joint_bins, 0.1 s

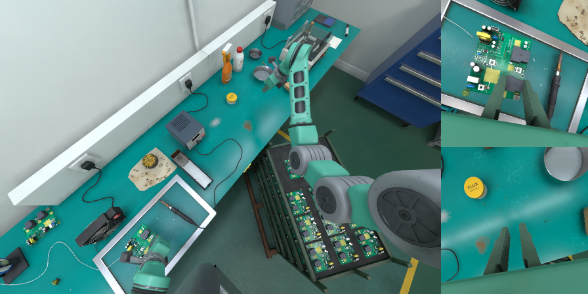R joints 46 8 29 73 151 118 -76, 432 -619 878, 31 -4 -95, -13 -99 0, 20. L joints -5 -49 30 120 147 91 -14, 337 229 823, 42 6 -91, 14 -99 0, 30. Torso joints 295. Base. Camera 237 -42 1492, 24 -27 -93, -75 -66 0

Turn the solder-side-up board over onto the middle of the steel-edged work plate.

128 128 128 128 128 128 128 48 128 128 128 128 128 128 128 0 120 128 128 128
